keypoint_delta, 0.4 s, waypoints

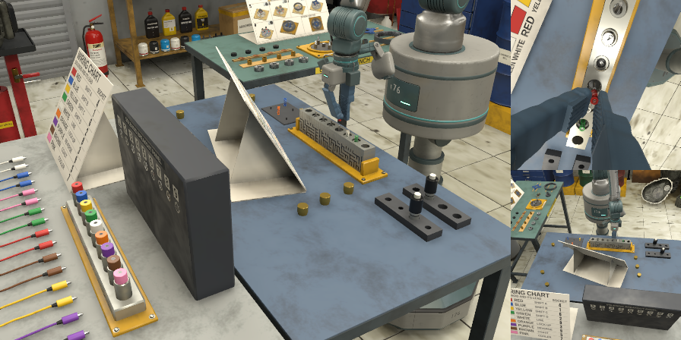R 225 600 1334, 2 100 1, 88 -2 47, 8. Base. Camera 726, -1 50 87, 100 2 0

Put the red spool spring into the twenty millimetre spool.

R499515500510501504496501497 B500500500
